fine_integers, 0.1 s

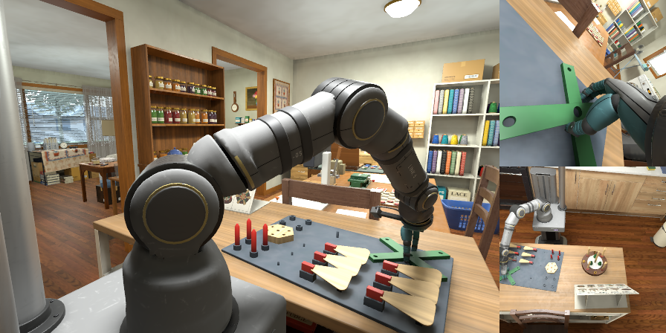R 599 -256 860, 0 0 -100, 99 -14 0, 49, tips 13 9 105, 20 70 105, 6 71 105. Base. Camera -148 -237 1190, 84 53 -16, 53 -85 0
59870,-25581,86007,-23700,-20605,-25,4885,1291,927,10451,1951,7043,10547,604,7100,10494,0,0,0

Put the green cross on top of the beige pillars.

59833,-25536,86376,-23693,-20605,-24,3384,1316,2009,10353,1992,6472,10539,547,6523,10406,2,2,1
